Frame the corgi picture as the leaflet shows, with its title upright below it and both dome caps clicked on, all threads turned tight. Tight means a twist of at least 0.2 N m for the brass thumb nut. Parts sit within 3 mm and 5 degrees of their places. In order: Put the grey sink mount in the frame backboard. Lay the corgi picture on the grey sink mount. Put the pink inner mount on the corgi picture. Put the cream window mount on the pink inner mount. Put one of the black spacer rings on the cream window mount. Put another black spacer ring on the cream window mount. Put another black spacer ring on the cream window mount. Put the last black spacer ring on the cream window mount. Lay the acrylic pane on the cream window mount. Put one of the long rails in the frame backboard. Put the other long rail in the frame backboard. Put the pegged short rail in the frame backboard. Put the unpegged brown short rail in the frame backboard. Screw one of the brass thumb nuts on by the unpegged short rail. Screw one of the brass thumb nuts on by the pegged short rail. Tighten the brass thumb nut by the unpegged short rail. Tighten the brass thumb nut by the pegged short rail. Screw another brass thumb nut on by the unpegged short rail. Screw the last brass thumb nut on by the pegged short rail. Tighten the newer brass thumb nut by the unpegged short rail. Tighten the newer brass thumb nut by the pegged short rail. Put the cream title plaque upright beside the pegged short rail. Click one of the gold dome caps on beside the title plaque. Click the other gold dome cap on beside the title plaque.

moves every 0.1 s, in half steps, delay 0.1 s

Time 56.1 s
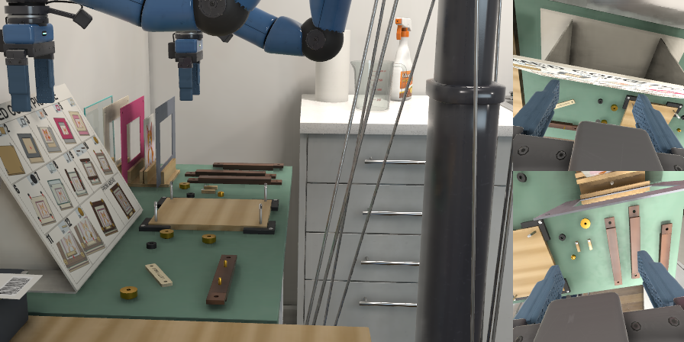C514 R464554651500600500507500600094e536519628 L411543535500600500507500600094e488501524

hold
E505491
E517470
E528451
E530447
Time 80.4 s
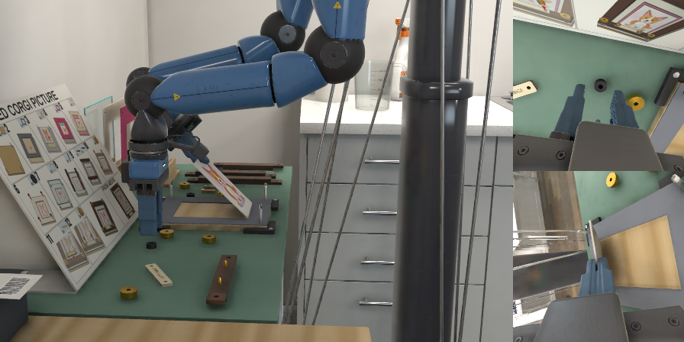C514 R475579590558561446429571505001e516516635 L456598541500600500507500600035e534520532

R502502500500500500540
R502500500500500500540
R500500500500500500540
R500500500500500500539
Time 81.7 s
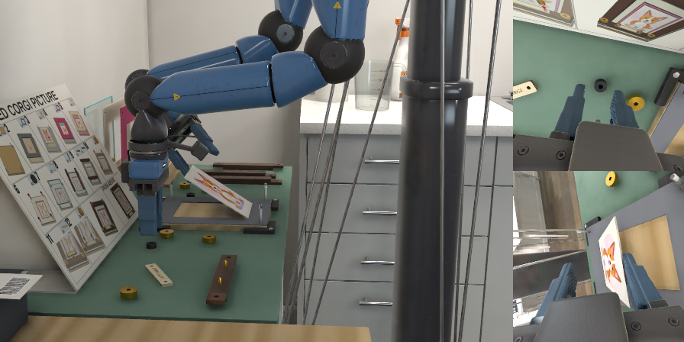C514 R475580590558561446430571505060e515516635 L456598541500600500507500600035e534520532

R478536502501500514500
R478540502501500514500
R482540501501500514500
R484536501501500514500
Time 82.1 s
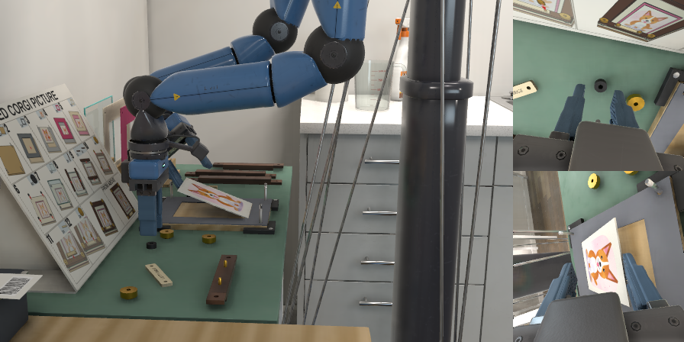C514 R471587590553566446424565505060e512515634 L456598541500600500507500600035e534520532

R486530501501500510500
R484522501501502508500
R482506503
R482486505500500502500
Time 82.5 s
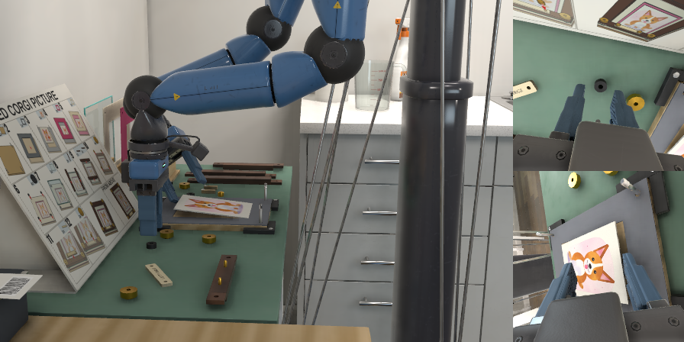C514 R467594590547570446419558505060e509514634 L456598541500600500507500600035e534520532

R489456509
R495432516502500502465
R489426541505500512500
R476432566509500521500
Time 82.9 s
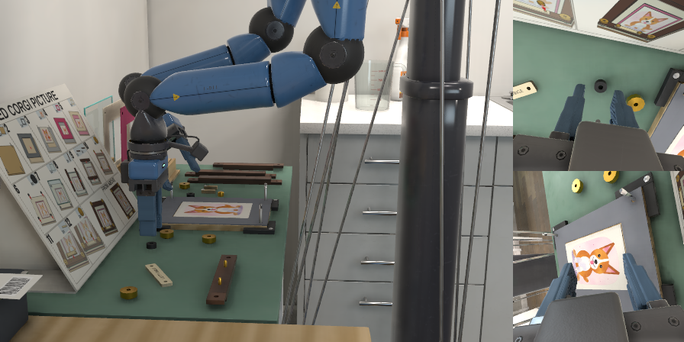C514 R464586593546571447418557506060e512515635 L456599541500600500507500600035e534520532

R465440581512500527500
R458446589514500529500
R456448591516500531500
R456448591516500531500
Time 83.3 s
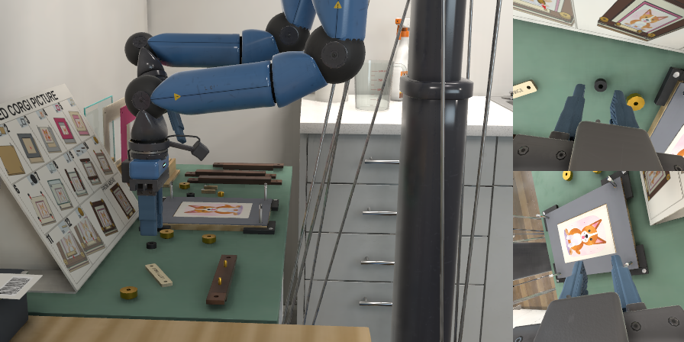C514 R457572609530583453408539510026e519518639 L456598541500600500507500600035e534520532

R456450591516498531500
R456450591516498529500
R454452593514498527500
R452458595514498523500
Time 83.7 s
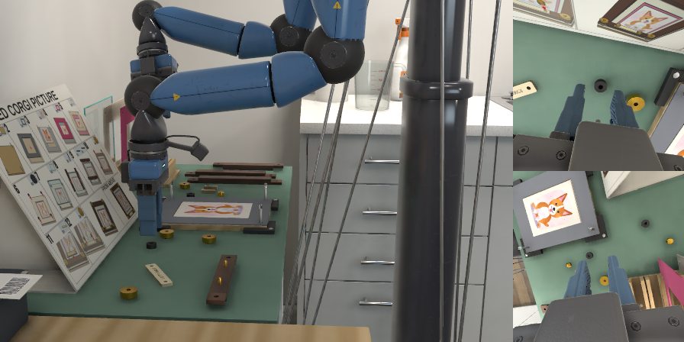C514 R447561629509593463402515513025e521518642 L456598541500600500507500600035e534520532

R449466598515496517500
R444474596515494511500
R446488592512494505500
R450498586510494501500
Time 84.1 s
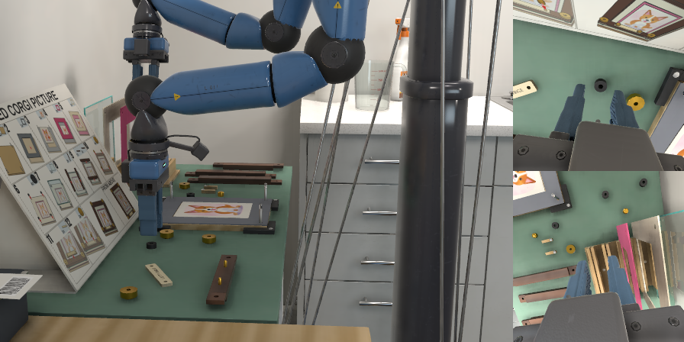C514 R436553651497596473401500511025e513515647 L456598541500600500507500600035e534520532

R462502565508494499500
R475502542506496500500
R487500519
hold
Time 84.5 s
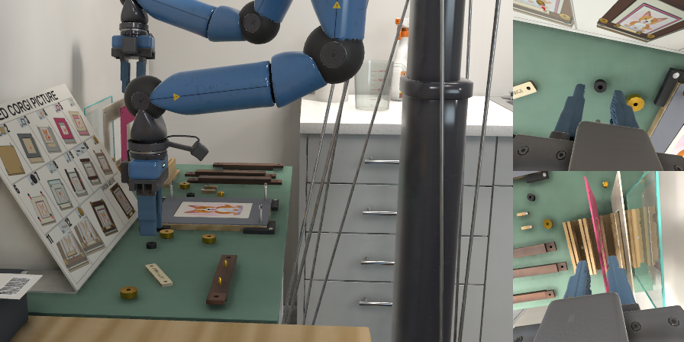C514 R427553665498598478400500506025e503511652 L456598541500600500507500600035e534520532

hold
hold
R502512500502500502500
R502524502
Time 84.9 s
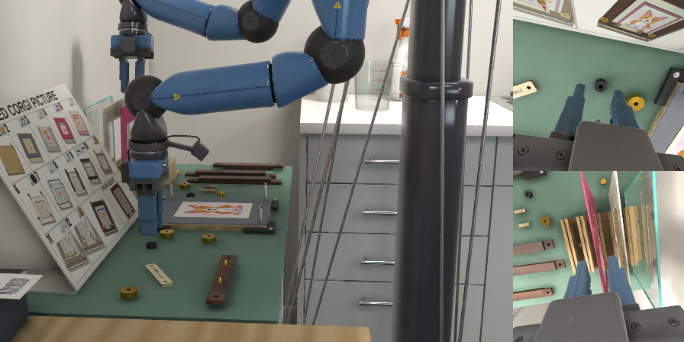C514 R427553666498598479400499506025e503510653 L456598541500600500507500600035e534520532

R502528500
R500530500
R500528500
R502522500
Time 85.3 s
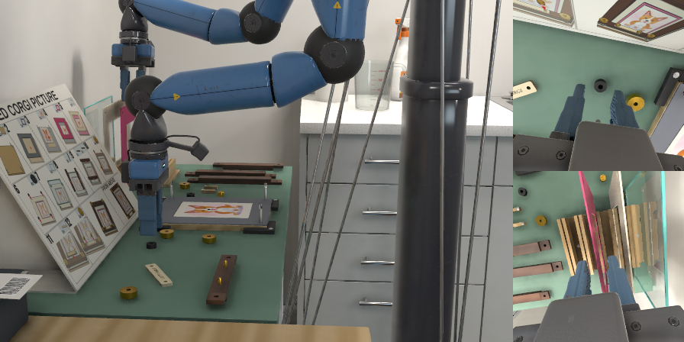C514 R427559666497598480400499506025e504511652 L456598541500600500507500600035e534520532

R502512500
hold
hold
R500500500500502500475
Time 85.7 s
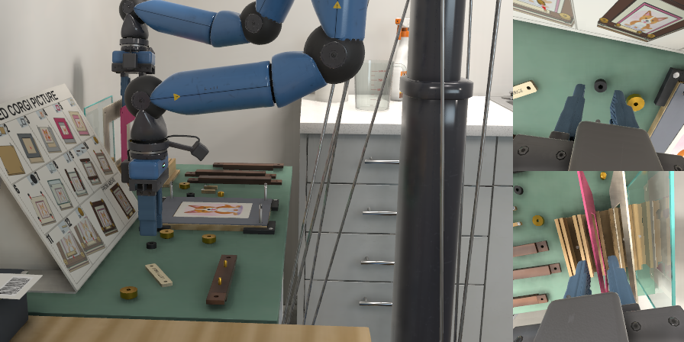C514 R427562666497598480400499506025e504511652 L456598541500600500507500600035e534520532

hold
hold
hold
hold
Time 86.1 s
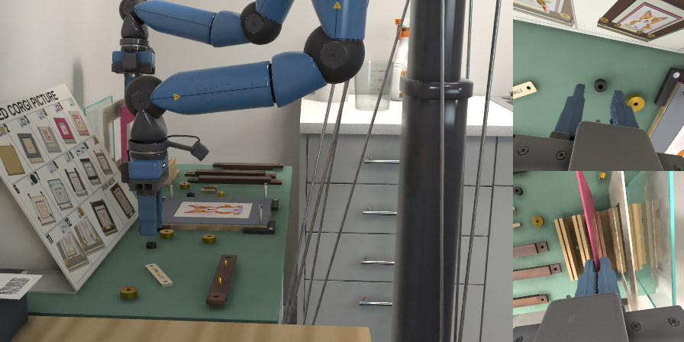C514 R427562666497598480400499507002e504511652 L456598541500600500507500600035e534520532

hold
R500496500
R500480500
R500464500
R500460500
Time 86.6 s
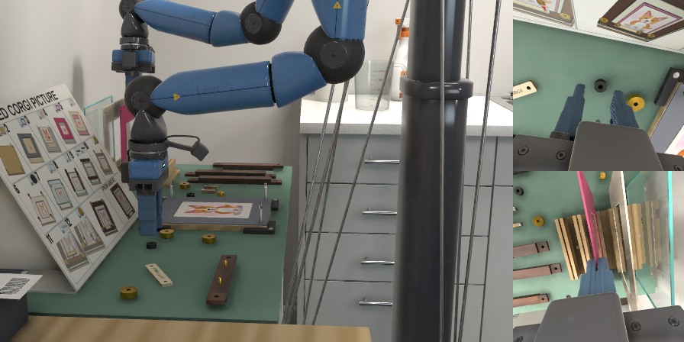C514 R427560666497598480400499507001e504511652 L456598541500600500507500600035e534520532

R502464498
R504472496498506500500
R506480494496512500500
R511480491494522502500
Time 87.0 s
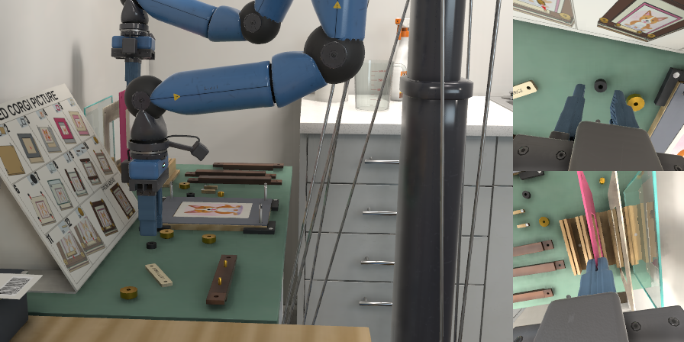C514 R428553666497598479400498509001e504511652 L456598541500600500507500600035e534520532

R515476487490530503500
R519476483488532501500
R520480477486532499500
R520484473484534499500
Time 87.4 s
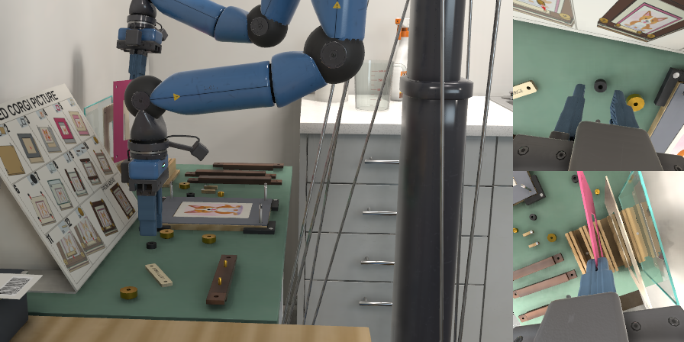C514 R431548663491596474404498529001e509513651 L456598541500600500507500600035e534520532

R522490468482532497500
R526494466480530495500
R528496466478528494500
R530500468475526490500
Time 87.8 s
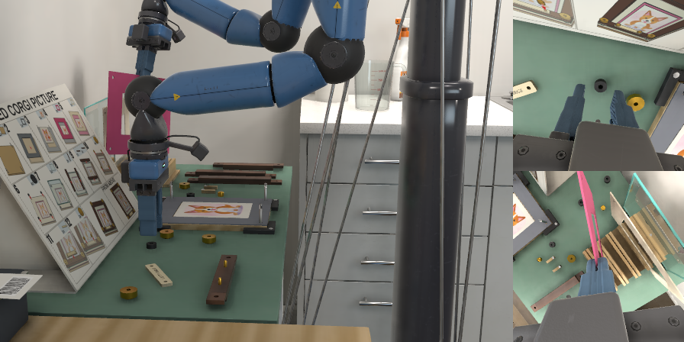C514 R436546656485592464415506552001e516516649 L456598541500600500507500600035e534520532

R532502468475524488500
R534504466475522488500
R536506465473522486500
R536508467471520486500
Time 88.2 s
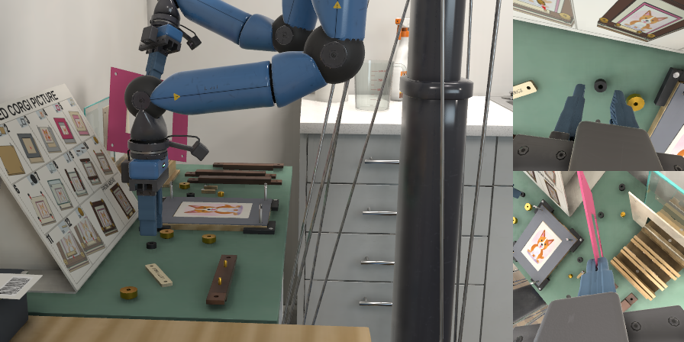C514 R443546648484585451427524564001e523518647 L456598541500600500507500600035e534520532

R536510467471518484500
R536512469473516482500
R538514469471516482500
R538516467471514482500
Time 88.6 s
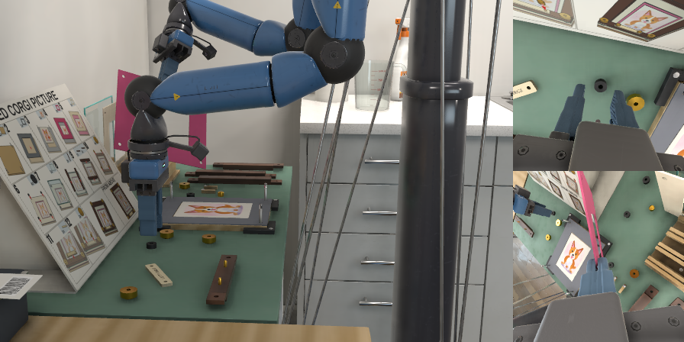C514 R451548641486575435441546567001e530519645 L456598541500600500507500600035e534520532

R538518465471514482500
R538522463471514482500
R538528463471514482500
R538534463471514482500
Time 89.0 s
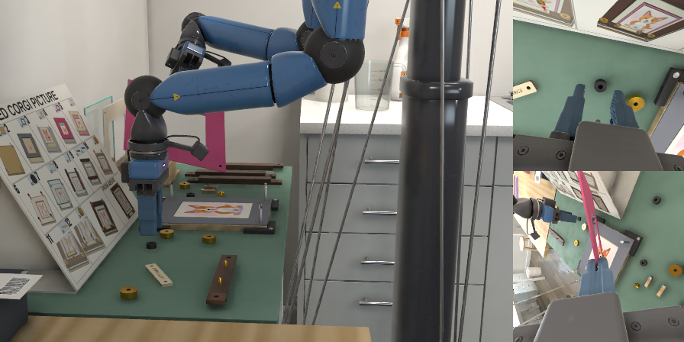C514 R459553633487560421457568559001e537520641 L456598541500600500507500600035e534520532

R537538461471512482500
R537542459471512484500
R537548457471514484500
R537552455471514482500
